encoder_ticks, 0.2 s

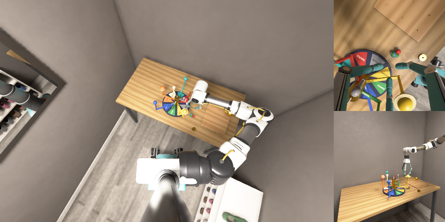R joints 68 52 -92 115 69 -79 -97, 497 -217 946, 0 0 -100, -95 30 0, 34, tips 0 -23 199, 20 12 199, -20 12 199. Torso joints 528. Base. Camera 31 -8 2027, 36 1 -93, 1 -100 0
2823,2644,1003,3361,2834,1153,943,34,0,-23,199,20,12,199,-20,12,199,528,0,0,2048

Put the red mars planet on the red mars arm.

2764,2674,951,3346,2762,1239,791,34,0,-24,200,20,11,199,-20,11,199,529,0,0,2048
